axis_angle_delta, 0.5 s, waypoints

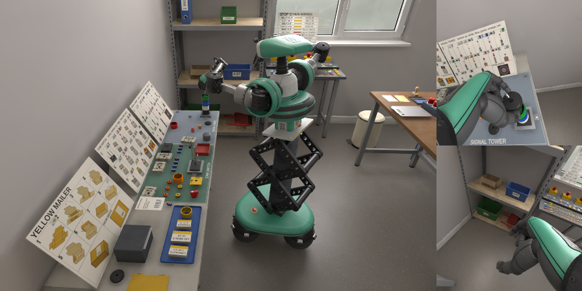R 480 -401 321, 30 24 -92, 62 -78 0, 43, tips 15 7 124, 15 86 126, 6 44 74, -10 40 66, -21 39 60. L 645 -25 220, 25 -21 -95, -62 -79 1, 28, tips 16 -17 124, 15 -77 125, 6 -44 69, -10 -41 61, -21 -40 55. Base. Camera -600 1348 942, 53 -65 -55, -78 -63 -1

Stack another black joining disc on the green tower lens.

right position: 0.0 0.0 0.0; rotation: 0.12 -0.10 -0.99 0.1; gripper: 4.2; thumb: 0.0 0.0 0.0; index: 0.0 0.0 0.0; middle: 0.0 0.0 0.0; ring: 0.0 0.0 0.0; little: 0.0 0.0 0.0
left position: 0.0 0.0 -5.0; rotation: -0.56 -0.83 0.01 0.1; gripper: 2.9; thumb: 0.0 0.1 0.0; index: 0.0 -0.1 0.0; middle: 0.0 0.0 0.0; ring: 0.0 0.0 0.0; little: 0.0 0.0 0.0
base: 0.0 0.0 0.0
